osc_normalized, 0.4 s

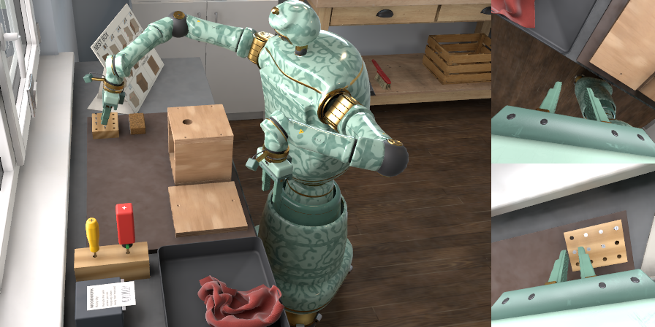R 667 -343 89, 28 -7 -96, -30 -95 -2, 20. L 419 343 186, 0 0 -100, 0 -100 0, 44. Base. Camera 1152 1381 1215, -42 -68 -59, -87 49 6

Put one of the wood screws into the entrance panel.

[-0.016, -0.003, -0.128, 0.000, 0.000, 0.000, 0.63, 0.000, 0.000, 0.000, 0.000, 0.000, 0.000, 0.20, 0.000, 0.000, 0.000]
